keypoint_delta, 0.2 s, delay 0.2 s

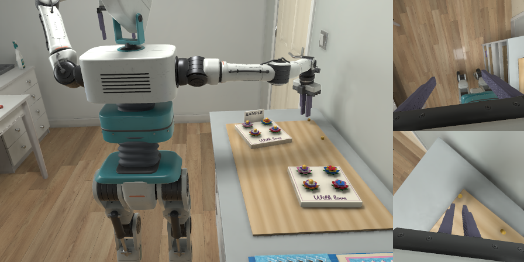R 516 659 1418, 11 99 8, 53 1 -85, 21. L -374 280 1520, 0 100 0, 100 0 -3, 128. Base. Camera 1560, -2 46 89, 100 3 0

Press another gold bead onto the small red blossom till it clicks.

R526514512508499501503498498 L500500500499500500499500500 B500500500
